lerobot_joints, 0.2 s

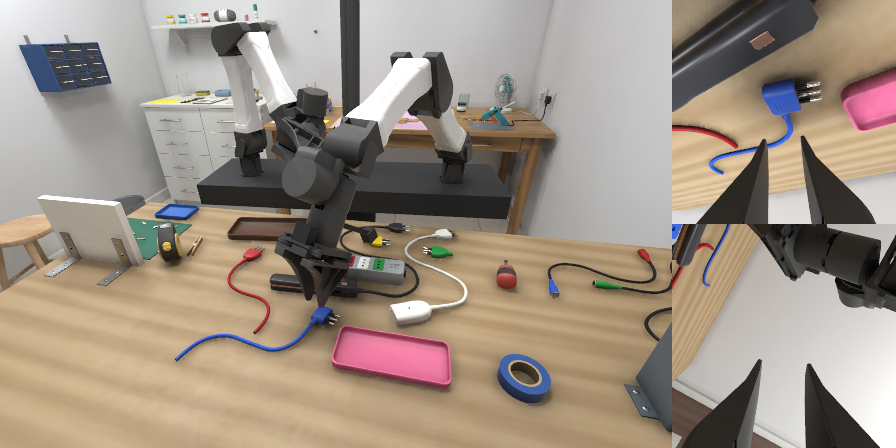R joints 64 -1 152 -49 159 73, 345 -45 991, 99 -10 -7, 11 46 88, 34. L joints 28 53 61 31 91 -1, 577 25 850, 52 -26 -81, 48 88 2, 26. Camera 978 141 1227, -85 -17 -50, -17 98 -4
{"right_j1.pos": 64.1, "right_j2.pos": -1.1, "right_j3.pos": 151.9, "right_j4.pos": -48.7, "right_j5.pos": 159.4, "right_j6.pos": 73.4, "right_grip.pos": 45, "left_j1.pos": 28.3, "left_j2.pos": 53.1, "left_j3.pos": 60.8, "left_j4.pos": 30.6, "left_j5.pos": 90.8, "left_j6.pos": -0.9, "left_grip.pos": 35}

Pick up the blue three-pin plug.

{"right_j1.pos": 64.1, "right_j2.pos": -1.1, "right_j3.pos": 151.9, "right_j4.pos": -48.7, "right_j5.pos": 159.4, "right_j6.pos": 73.4, "right_grip.pos": 45, "left_j1.pos": 27.8, "left_j2.pos": 53.3, "left_j3.pos": 60.7, "left_j4.pos": 30.6, "left_j5.pos": 90.6, "left_j6.pos": 3.8, "left_grip.pos": 35}
